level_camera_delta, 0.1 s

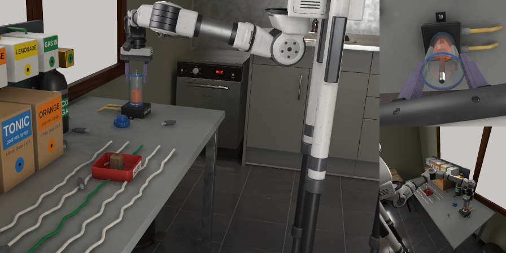R -183 408 1850, 0 100 0, -100 0 9, 55. Base. Camera 547, 1 30 95, 100 -4 0

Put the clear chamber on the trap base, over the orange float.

R500502500500500500523 B500500500
